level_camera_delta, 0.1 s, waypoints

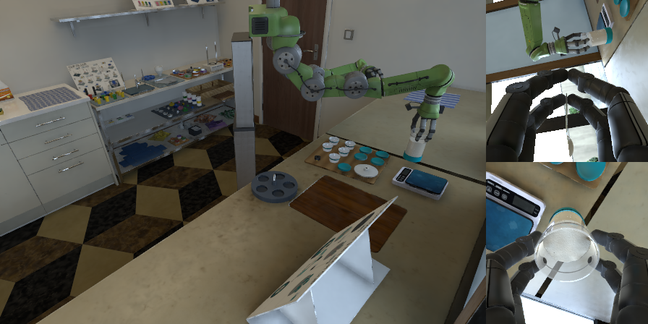R 745 597 1104, -2 100 1, 23 -1 97, 55, tips 18 -35 147, 18 36 146, -18 35 146, -18 -36 147. L 714 489 1535, 6 5 -100, 21 98 6, 0, tips 18 7 146, 18 -6 146, -18 -7 146, -18 7 146. Base. Camera 759, -2 54 84, 100 5 0

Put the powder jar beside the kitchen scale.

R514521479499497498486t500519496i501468491m501469492r501531490 L500500500500499500501t500499499i500502499m500505498r500496498 B500500500
